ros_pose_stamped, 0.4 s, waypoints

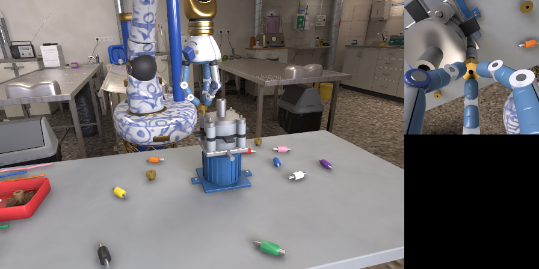R 475 136 1011, 0 -1 -100, -87 -50 1, 15, tips 0 -16 146, 13 7 147, -13 7 147. Base. Camera 1085 -8 1160, -91 21 -36, 23 97 -3
pose: {position: {x: 0.4749, y: 0.1356, z: 1.0113}, orientation: {x: 0.866, y: -0.500, z: 0.001, w: 0.004}}
gripper: {position: 0.0147}
thumb: {thumb_x: 0.0000, thumb_y: -0.0156, thumb_z: 0.1465}
index: {index_x: 0.0131, index_y: 0.0074, index_z: 0.1466}
middle: {middle_x: -0.0135, middle_y: 0.0075, middle_z: 0.1467}
base: {forward: 0.0000, left: 0.0000, turn_left: 0.000}

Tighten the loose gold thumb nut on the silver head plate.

pose: {position: {x: 0.4750, y: 0.1361, z: 1.0158}, orientation: {x: 0.965, y: -0.262, z: 0.000, w: 0.002}}
gripper: {position: 0.0162}
thumb: {thumb_x: 0.0000, thumb_y: -0.0153, thumb_z: 0.1469}
index: {index_x: 0.0137, index_y: 0.0084, index_z: 0.1471}
middle: {middle_x: -0.0139, middle_y: 0.0073, middle_z: 0.1468}
base: {forward: 0.0001, left: 0.0000, turn_left: 0.000}
